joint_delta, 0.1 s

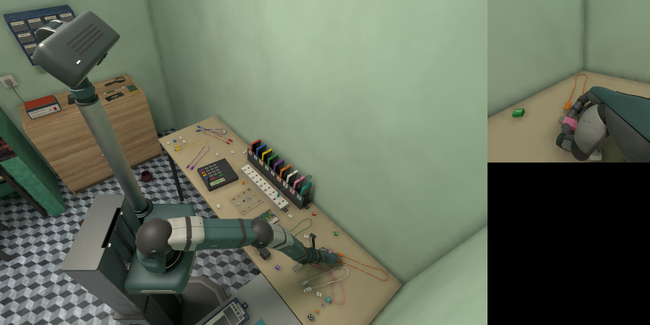R joints -12 100 48 -23 58, 768 190 8, 35 60 -72, 86 -51 0, 4, tips 19 33 107, 19 59 108, 7 45 63. Torso joints 806. Base. Camera 313 -366 1249, 1 69 -73, 100 0 1

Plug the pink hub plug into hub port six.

R500492512497500496t499508495i501492496m500501499 B500500500
